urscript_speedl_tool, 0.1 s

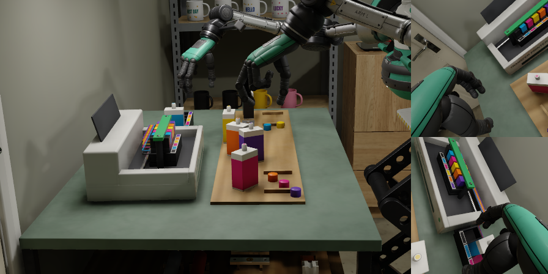R -32 355 1667, 0 100 0, -76 -1 -65, 74, tips 15 2 124, 24 91 126, 7 91 125, -10 41 66, -22 39 59. L 110 280 1161, 0 100 0, 100 0 -9, 43, tips 15 -18 125, 24 -76 125, 6 -76 125, -10 -40 66, -21 -39 59. Base. Camera 528, -1 29 96, 100 4 0

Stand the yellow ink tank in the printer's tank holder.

speedl(in_tool([0.069, -0.032, 0.002, 0.02, -0.07, -0.65]), a=5) # right
rq_move(59) # right
set_thumb([0.000, 0.000, 0.000]) # right
set_index([0.000, 0.000, 0.000]) # right
set_middle([0.000, 0.000, 0.000]) # right
set_ring([0.000, 0.000, 0.000]) # right
set_little([0.000, 0.000, 0.000]) # right
speedl(in_tool([0.000, 0.000, 0.000, 0.00, 0.00, 0.00]), a=5) # left
rq_move(142) # left
set_thumb([0.000, 0.000, 0.000]) # left
set_index([0.000, 0.000, 0.000]) # left
set_middle([0.000, 0.000, 0.000]) # left
set_ring([0.000, 0.000, 0.000]) # left
set_little([0.000, 0.000, 0.000]) # left
set_base([0.000, 0.000, 0.00])
